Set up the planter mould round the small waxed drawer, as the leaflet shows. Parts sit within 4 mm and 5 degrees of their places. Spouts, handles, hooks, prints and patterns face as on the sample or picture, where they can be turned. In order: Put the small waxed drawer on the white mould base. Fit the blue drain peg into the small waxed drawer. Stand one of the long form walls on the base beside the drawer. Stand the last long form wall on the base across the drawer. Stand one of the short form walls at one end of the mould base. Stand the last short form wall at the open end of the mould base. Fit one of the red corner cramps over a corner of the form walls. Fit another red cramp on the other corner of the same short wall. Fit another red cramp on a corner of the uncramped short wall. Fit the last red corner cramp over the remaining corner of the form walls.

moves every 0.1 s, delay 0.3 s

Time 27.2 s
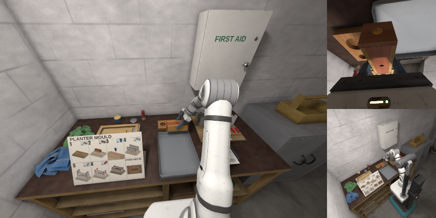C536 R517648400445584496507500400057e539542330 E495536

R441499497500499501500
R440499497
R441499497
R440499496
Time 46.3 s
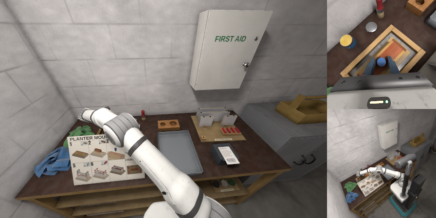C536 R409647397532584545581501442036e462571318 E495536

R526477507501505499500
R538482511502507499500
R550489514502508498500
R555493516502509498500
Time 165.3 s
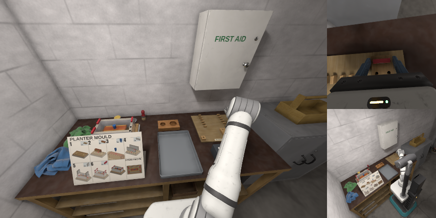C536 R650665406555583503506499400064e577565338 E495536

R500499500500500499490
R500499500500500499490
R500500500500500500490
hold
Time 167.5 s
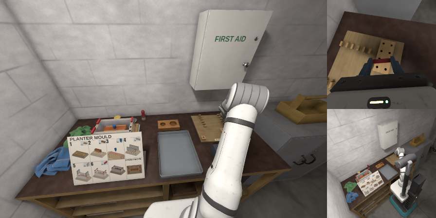C536 R624648405550583525545500411051e562543324 E495536

R455487498499480500500
R454487498500480500500
R454487498500480501500
R454487497500480501500
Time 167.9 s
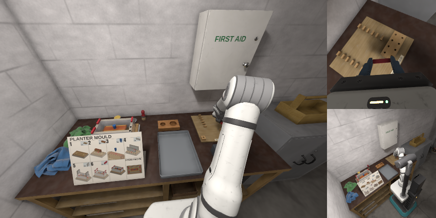C536 R604642404540583539571499429051e554535316 E495536

R454487497500480500500
R453487497500479500500
R453487498500479500500
R453489497500480501500
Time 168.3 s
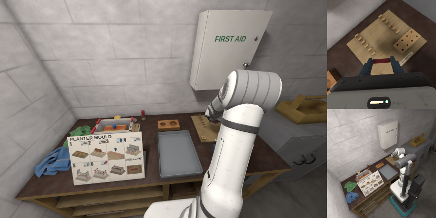C536 R587637403529583548586499449051e547529308 E495536

R452490497500480501500
R452493497500479501500
R451495497500479500500
R451498497500479500500
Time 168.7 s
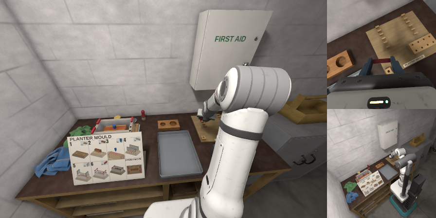C536 R568633402514583554597499475051e542526301 E495536

R451499496500479500500
R451500495500479501500
R451499496500479501500
R450499496500479500500
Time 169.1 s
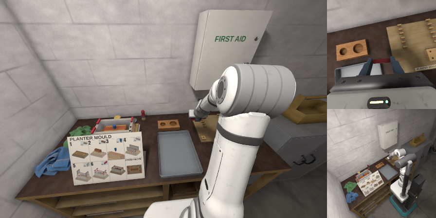C536 R546632400497583556600499507051e538524297 E495536

R451499495500480500500
R451500494499480500500
R452499494499479501500
R451499494500479501500
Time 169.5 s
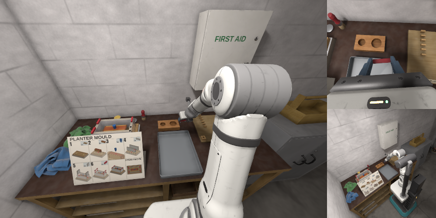C536 R529632399483583553595499532051e535524296 E495536

R452499494500480500500
R452500494500480500500
R452500494500479500500
R452500494500479501500
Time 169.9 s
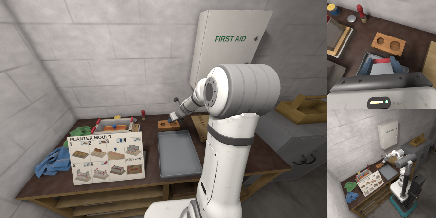C536 R509632396469583546582499557051e531524298 E495536

R453499494500480501500
R453499493500480500500
R453499493500480500500
R453499493500480500500
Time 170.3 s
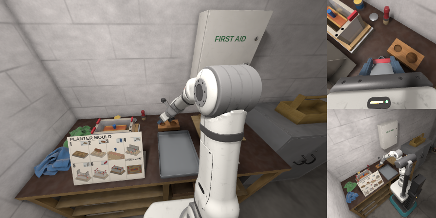C536 R490632394457583535562500578051e527526302 E495536

R453500493500480501500
R453500493500479501500
R454500492500479501500
R454499492500480500500
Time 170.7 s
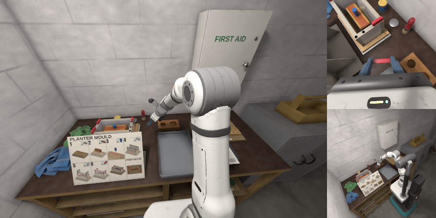C536 R469632391449584519535500594051e521528306 E495536

R455499492500480500500
R458499493500481500500
R463500494500484501500
R473499496500488501500
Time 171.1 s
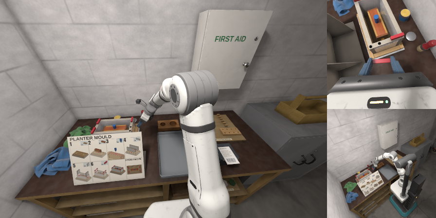C536 R452632388446584506510500599051e514532313 E495536

R482499497500492500500
R492499499
hold
R500500499500500501500
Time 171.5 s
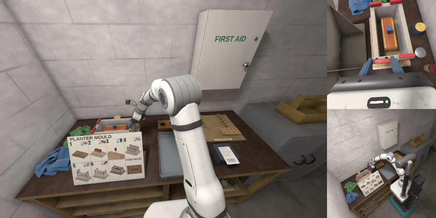C536 R441632386445584496492500600051e508536317 E495536

hold
hold
R500499500
hold
